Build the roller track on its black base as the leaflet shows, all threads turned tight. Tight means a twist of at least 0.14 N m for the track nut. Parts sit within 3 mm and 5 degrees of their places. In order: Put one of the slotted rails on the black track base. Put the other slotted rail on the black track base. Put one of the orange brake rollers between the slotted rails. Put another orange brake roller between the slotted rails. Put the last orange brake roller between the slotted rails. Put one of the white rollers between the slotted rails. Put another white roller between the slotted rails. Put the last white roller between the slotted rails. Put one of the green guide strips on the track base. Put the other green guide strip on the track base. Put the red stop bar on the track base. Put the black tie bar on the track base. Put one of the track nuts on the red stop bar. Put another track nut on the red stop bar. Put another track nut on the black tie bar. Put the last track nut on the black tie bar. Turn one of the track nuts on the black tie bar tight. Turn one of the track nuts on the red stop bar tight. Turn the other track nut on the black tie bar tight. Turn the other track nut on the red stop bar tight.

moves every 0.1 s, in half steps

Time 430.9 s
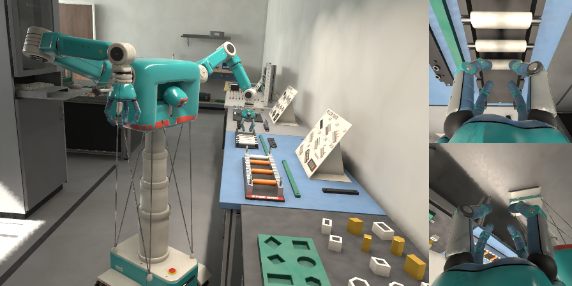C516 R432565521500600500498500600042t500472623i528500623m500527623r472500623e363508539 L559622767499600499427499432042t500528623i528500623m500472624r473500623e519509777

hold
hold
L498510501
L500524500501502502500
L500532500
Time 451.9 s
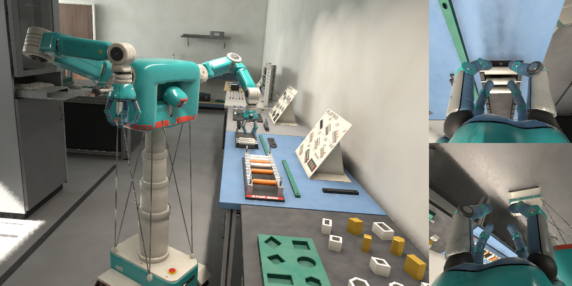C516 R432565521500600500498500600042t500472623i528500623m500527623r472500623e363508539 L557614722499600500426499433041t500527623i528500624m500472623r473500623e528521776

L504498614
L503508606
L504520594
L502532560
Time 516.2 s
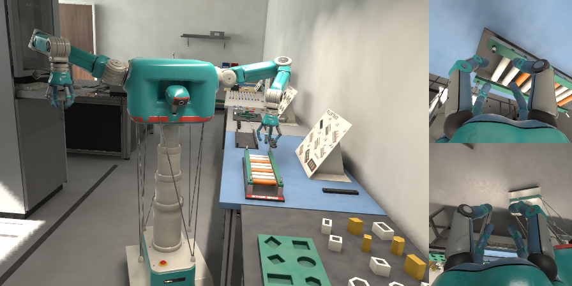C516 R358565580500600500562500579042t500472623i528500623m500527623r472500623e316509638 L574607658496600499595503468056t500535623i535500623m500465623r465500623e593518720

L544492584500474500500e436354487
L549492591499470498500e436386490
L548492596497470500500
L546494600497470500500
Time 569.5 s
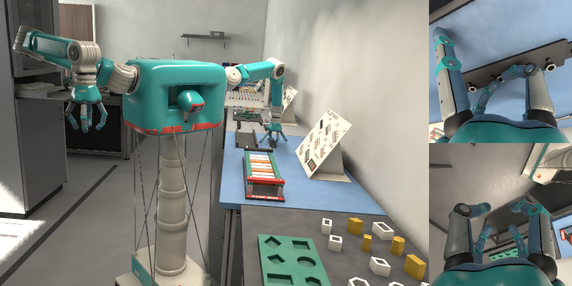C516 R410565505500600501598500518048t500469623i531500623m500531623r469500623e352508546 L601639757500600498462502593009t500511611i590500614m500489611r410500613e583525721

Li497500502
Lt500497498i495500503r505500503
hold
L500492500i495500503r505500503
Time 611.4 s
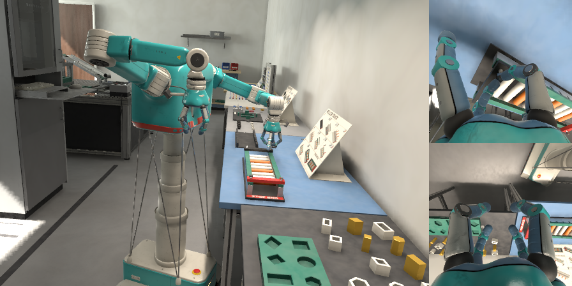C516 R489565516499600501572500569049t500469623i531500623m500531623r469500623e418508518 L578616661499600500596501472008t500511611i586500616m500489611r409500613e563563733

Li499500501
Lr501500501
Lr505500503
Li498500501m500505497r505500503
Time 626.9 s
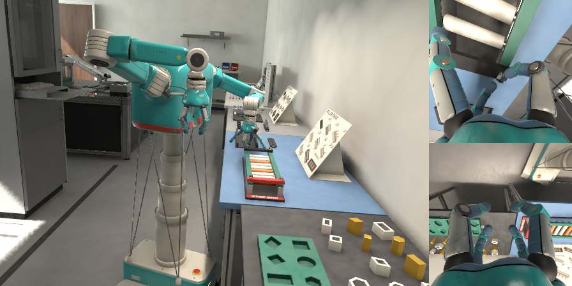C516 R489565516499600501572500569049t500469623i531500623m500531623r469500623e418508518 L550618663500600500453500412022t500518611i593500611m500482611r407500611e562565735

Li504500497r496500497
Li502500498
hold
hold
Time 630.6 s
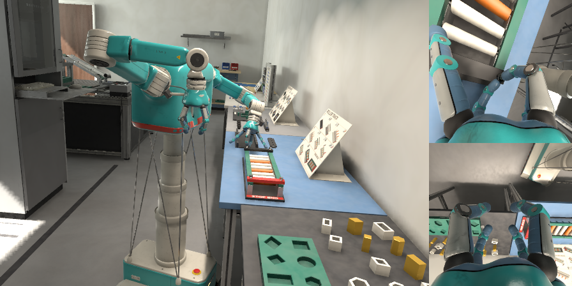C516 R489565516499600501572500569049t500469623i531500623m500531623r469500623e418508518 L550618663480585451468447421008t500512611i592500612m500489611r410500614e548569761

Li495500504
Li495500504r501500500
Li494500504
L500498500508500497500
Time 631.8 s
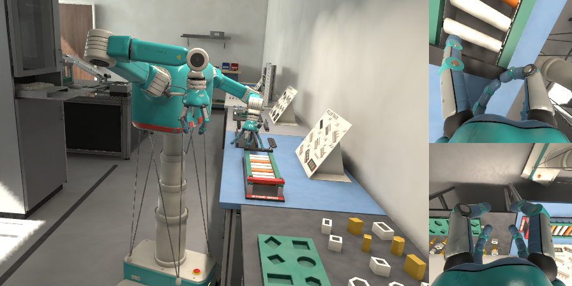C516 R489565516499600501572500569049t500469623i531500623m500531623r469500623e418508518 L550618663488596473460471413002t500508609i579500620m500492610r416500618e556567750

Lt500499500m500504498
hold
hold
Lm500504498
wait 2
Lt500499500r497500498
Lt500501501i503500499m500502499r496500497
Lt500506502i509500495m500496500
Lt500510502i511500493m500490501r492500494
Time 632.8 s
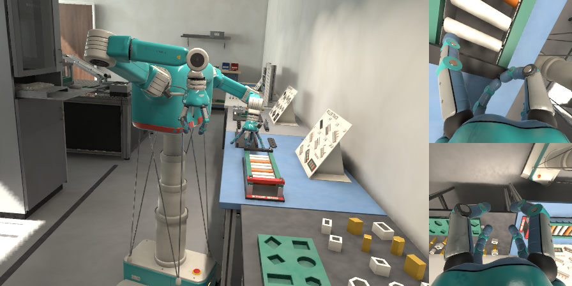C516 R489565516499600501572500569049t500469623i531500623m500531623r469500623e418508518 L550618663488596473460471413005t500510610i584500617m500491609r414500617e556567751

L499498498t500510502i513500491m500490501
Lt500507501i510500492
Lt500503501m500496501
Lr497500497
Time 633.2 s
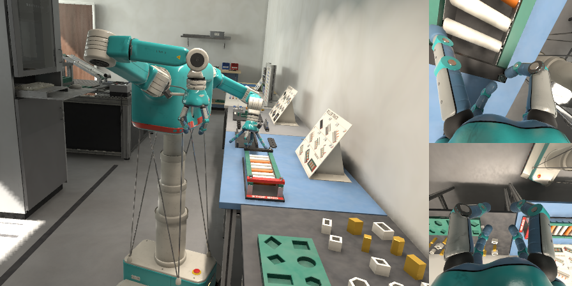C516 R489565516499600501572500569049t500469623i531500623m500531623r469500623e418508518 L550618663488596473460471413022t500519611i593500611m500482611r407500611e556567750

Lr497500497
Li502500498r497500497
Li502500498r498500498
Li502500498
Li504500496
Lr498500498
L497498500508502497500
L497498500517504493500r498500498
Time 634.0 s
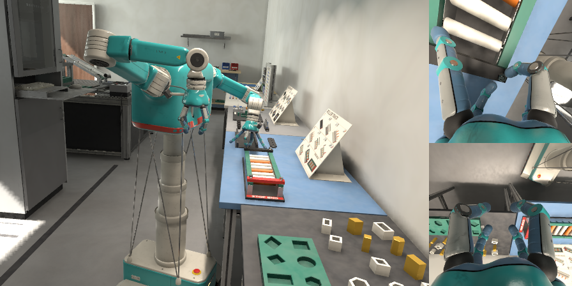C516 R489565516499600501572500569049t500469623i531500623m500531623r469500623e418508518 L550618663489596475460473413023t500519612i592500612m500482611r408500612e556567749

L498496497522504489500r498500498
L495496496525506487500r498500498
L495498496526506488500
L496498498523504491500
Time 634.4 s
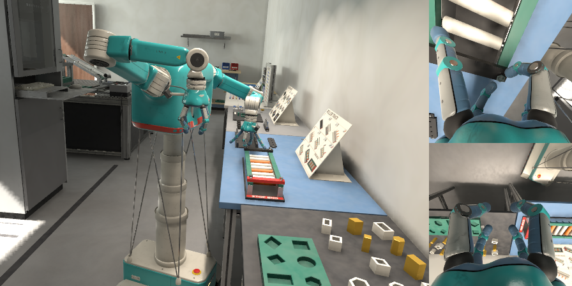C516 R489565516499600501572500569049t500469623i531500623m500531623r469500623e418508518 L550618663496600493455492411023t500519612i592500612m500482611r410500614e561566739

L499498498515504494500r496500497
L498498501506502495500
hold
L498496501500500500500r497500497
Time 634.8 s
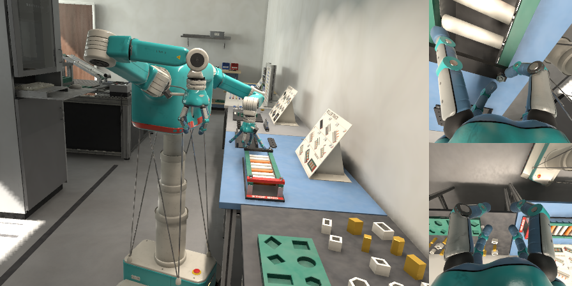C516 R489565516499600501572500569049t500469623i531500623m500531623r469500623e418508518 L550618663500600500453500412023t500519612i592500612m500482611r407500611e562565735

Lr497500497
Rt500499501i501500501r499500500 L500498500r497500497
Rt500496502i506500502m500504502r494500502
Rt500485504i521500504m500515504r479500504
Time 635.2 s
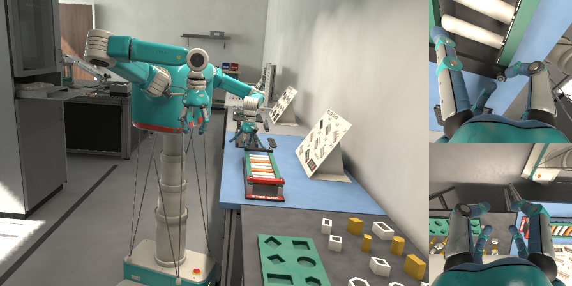C516 R489565516499600501572500569051t500467624i533500624m500532623r468500623e418508518 L550618663500600500453500412023t500519612i592500612m500482611r407500611e562565735

Rt500471503i541500499m500529503r459500499
Rt500467499i556500485m500535499r444500485
Ri543500483m500527496
Rt500486496
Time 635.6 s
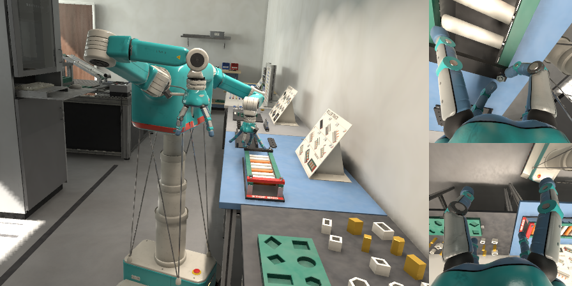C516 R489565516499600501572500569119t500434625i586500617m500566625r414500616e418508518 L550618663500600500453500412023t500519612i592500612m500482611r407500611e562565735

Ri510500492r490500492
Ri505500496m500503499r495500496
Rt500499500
Rt500502500m500498500
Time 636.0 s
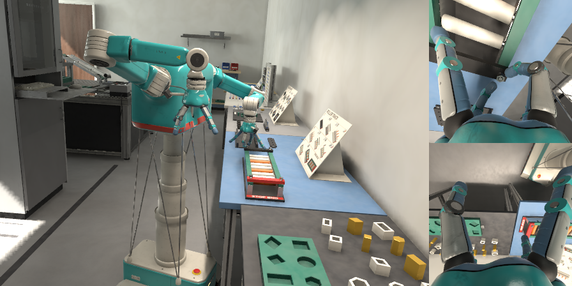C516 R489565516499600501572500569126t500427623i596500608m500573623r404500608e418508518 L550618663500600500453500412023t500519612i592500612m500482611r407500611e562565735

R509504506500498500500t500513500m500489500
R525514514500496500500m500488500
R548526525500494500500t500511500m500489500
R566536533500492500500t500507500m500489500
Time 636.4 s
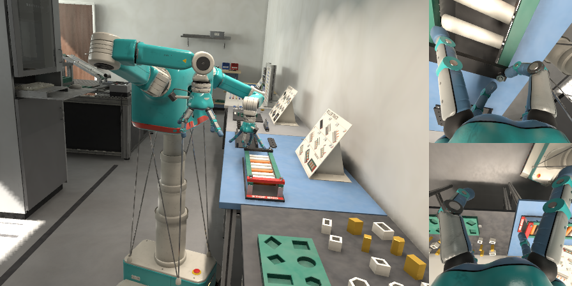C516 R495568519499600501570500571106t500440623i596500608m500560623r404500608e424510515 L550618663500600500453500412023t500519612i592500612m500482611r407500611e562565735

R576542539500490500500t500505500m500488500
R578546542500488500500t500505500m500489500
R578546542499488498500t500505500m500489499
R579546541499490498500t500507500m500488495
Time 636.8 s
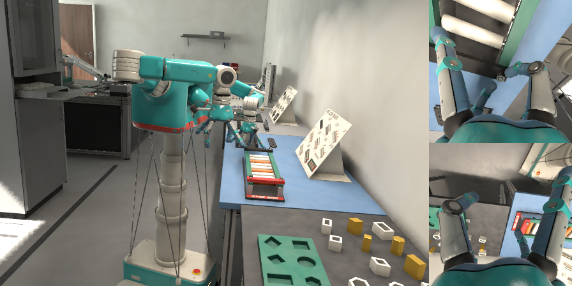C516 R512578527499600500564500577086t500447623i596500609m500547623r404500608e443520509 L550618663500600500453500412023t500519612i592500612m500482611r407500611e562565735

R581544543502490499500t500508500m500488492
R581544543502488499500t500508499m500487489
R581546543499488498500t500508497m500488492
R578546542499488498500t500508495m500489496
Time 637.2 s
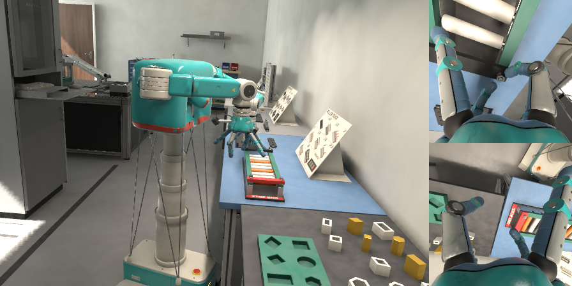C516 R529589536499600501557500582060t500457622i596500609m500531612r404500608e463531509 L550618663500600500453500412023t500519612i592500612m500482611r407500611e562565735

R578544542500490500500t500510492m500490499e588538525
R578544542500490500500t500512491m500494500e588532532
R581544543499488498500t500511493m500494499
R578546542499488498500t500508496
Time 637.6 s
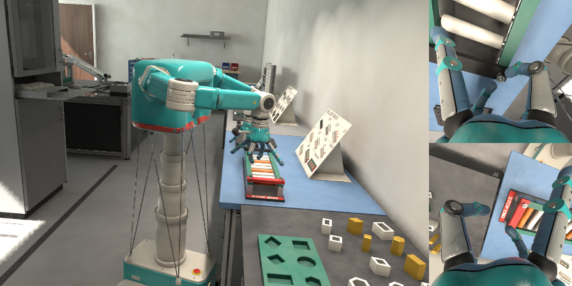C516 R547599545498600500550500586037t500471612i596500609m500521611r404500608e482539516 L550619663500600500453500412023t500519612i592500612m500482611r407500611e562566735

R578544542499488498500t500506499m500497500
R577546541499488498500t500505500
R575544542500490500500t500505500
R571540540500490500500t500503499m500497499
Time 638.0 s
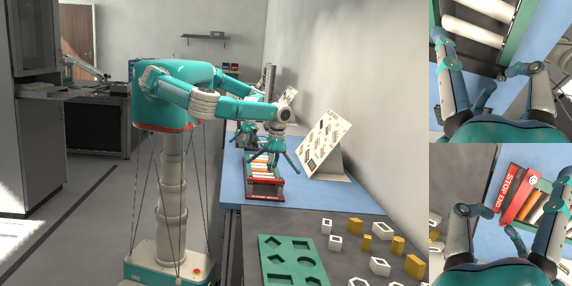C516 R564609553498600500543501590027t500478611i596500609m500519611r404500608e498547528 L550618663500600500453500412023t500519612i592500612m500482611r407500611e562565735

R558532532499492498500t500501500m500499500
R539522523499494498500t500501499m500497498
R521512512t500505498i498500502m500493496r502500502
R506502505t500502500i500500499m500501500r501500500
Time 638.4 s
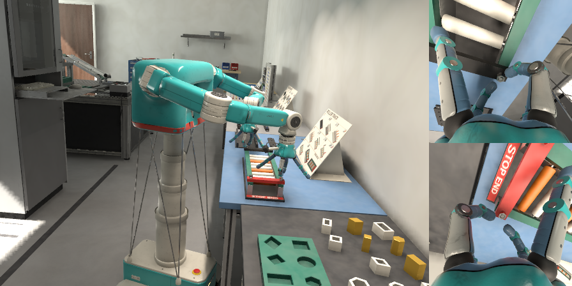C516 R574615558498600500539501592021t500481610i596500609m500515609r404500609e507550538 L550618663500600500453500412023t500519612i592500612m500482611r407500611e562565735

hold
Rr498500498
Ri502500498r498500498
Ri502500498m500501501r498500498
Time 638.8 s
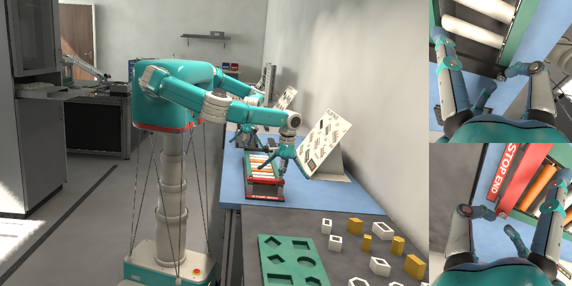C516 R574615559499600500539501592022t500482611i593500611m500518611r407500611e507550538 L550618663500600500453500412023t500519612i592500612m500482611r407500611e562565735

R497500500i502500498r498500498 L498500501t500494499m500505500
R494512502500500497500r498500498 L498506501
R494522505t500505500i503500497m500495500r496500497 L497510500499500498500t500495500m500505500
R495524504 L497508500t500498499m500504498r497500497
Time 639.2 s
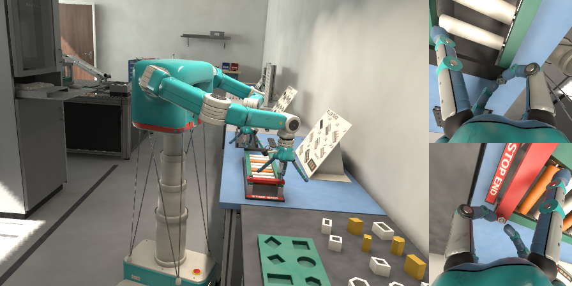C516 R573619559500600500539500592018t500484611i592500612m500516611r406500611e506552537 L550620663500600499453500412012t500513611i592500612m500487611r407500611e562566735

R497518502500512500500m500495500 L498502501500512500500t500493495i502500499m500512492r499500499
R497510500500554500500t500500499m500498499 L498498501502552499500t500492494i499500501m500513491r502500502
R497502500500592500500t500504497i503500498m500492495r501500501e501502502 L498496501500588497500i496500503m500510493r504500503
R497498500500608500500t500508494i500500499m500487490r504500504 L498496501500604500500t500494496i494500504m500509495r505500504
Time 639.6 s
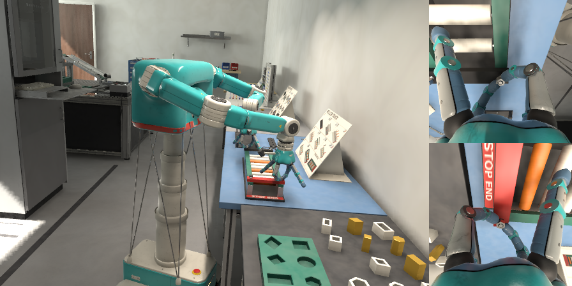C516 R573621559500600500576500565010t500488609i593500611m500512610r404500609e506554538 L550621663501600500420500441008t500511610i590500614m500490609r410500614e563564735

R497496500500610500500t500510493i497500502m500483487r505500504 L498496501500606500500t500494497i494500504m500508495r505500503
R497496500500610500500t500508495i495500504m500486490r506500505 L500494500500604500500t500495497i494500504m500508496r505500503
R497496500500610500500t500507496i495500504m500487491r505500504 L498496501500604500500i494500503m500507496
R497496500500610500500i494500504m500488492r505500504e497504500 L498496501500606500500t500496497i494500503m500506496r505500503
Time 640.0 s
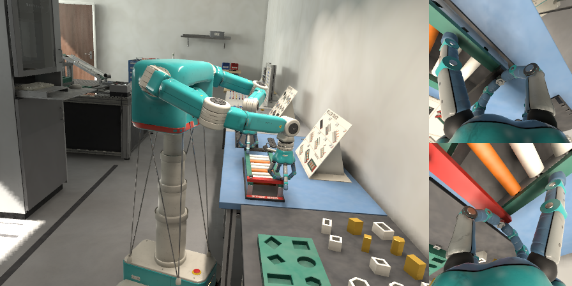C516 R573621559500600500599501489008t500490609i588500615m500511609r411500614e506556538 L550621663500600499401500515008t500511610i582500618m500489610r416500618e565558734

R497496500500610500500t500506497i494500504m500489493r505500503 L498496501500606500500t500497498i495500503m500505497r506500503
R497496500500610500500t500505497i494500504m500490494 L498496501502606499500i494500503m500504497
R497496500500610500500t500503498i497500502m500494496r501500500 L498496501500606497500t500498499i497500501m500503498r501500501
R497496500500610500500t500501499i502500499m500498499r499500499e500502500 L498496501500606500500t500499500i501500499m500501500r497500499
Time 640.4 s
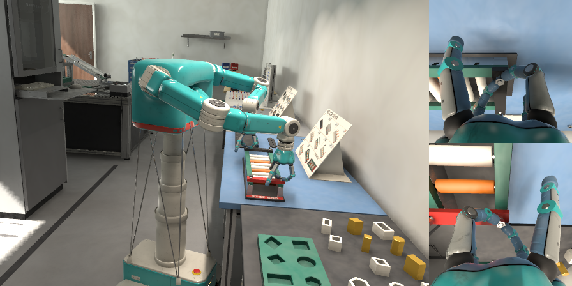C516 R573621559499600501561501420008t500489610i583500619m500511610r415500617e505557539 L550621663501600500441501580009t500512611i577500621m500489611r420500620e567552732

R498496501500584500500t500499500i504500498m500501500r499500500 L498496501500578500500t500501500i504500498m500499500r497500498
R498496501499504498500t500498499m500502499 L498498501500500500500t500503500m500498500
R498498501499428498500t500498499i501500499m500502499 L497498500500426500500t500504499m500498499r499500499
R500496500500394500500r499500499 L497498500498394501500
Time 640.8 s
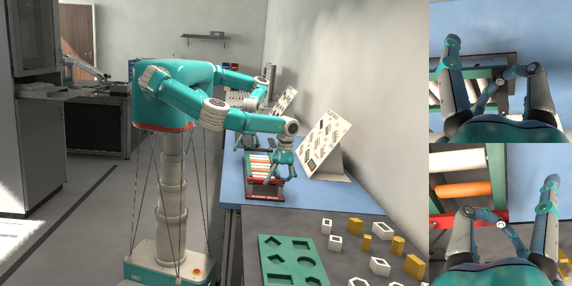C516 R573621559500600500569500427013t500486609i585500618m500513609r414500617e505557538 L550621663500600500430501572015t500515610i581500619m500486611r418500618e567552732

R500496500500390500500i500500499m500501500 L498498501500390500500t500501500i502500499m500498500r498500499
R498496501500390500500i499500500 L498498501500390500500i509500495r492500495
R498498501500390500500i499500500e502492499 L497496500500390500500t500500501i511500493r490500493
R498498501500390500500i499500500 L497498500500390500500i510500493r490500493
